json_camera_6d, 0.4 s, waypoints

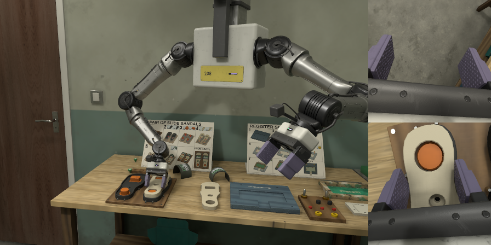R -133 286 1252, -12 89 -43, -98 -5 18, 65. L 221 100 670, -63 78 1, -21 -18 96, 94. Base. Camera 576, 1 -98 -19
{"right": {"position": [-0.133, 0.286, 1.252], "rotation": [-0.143, -0.448, -0.883, -0.982, -0.046, 0.182], "gripper": 0.065}, "left": {"position": [0.221, 0.100, 0.670], "rotation": [-0.745, -0.604, -0.283, -0.215, -0.184, 0.959], "gripper": 0.094}, "base": [0.000, 0.000, 0.000]}

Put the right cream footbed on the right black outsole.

{"right": {"position": [-0.133, 0.293, 1.253], "rotation": [-0.143, -0.446, -0.884, -0.982, -0.047, 0.183], "gripper": 0.077}, "left": {"position": [0.221, 0.100, 0.670], "rotation": [-0.745, -0.605, -0.283, -0.215, -0.184, 0.959], "gripper": 0.094}, "base": [0.000, 0.000, 0.000]}
